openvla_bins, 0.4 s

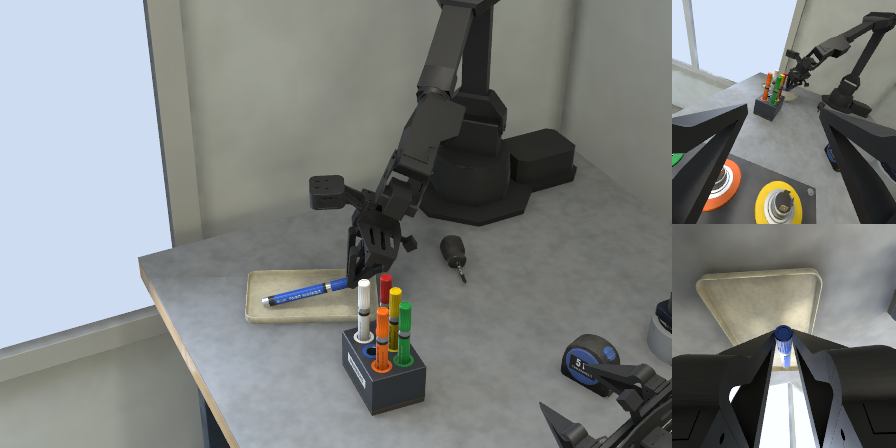R 21 76 1497, -40 76 52, 3 57 -82, 14. L 246 177 1099, -58 -34 74, 76 -54 36, 66. Camera 966, -1 -82 -57

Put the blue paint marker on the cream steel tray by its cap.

133 146 141 128 127 128 14 128 128 128 128 128 128 255
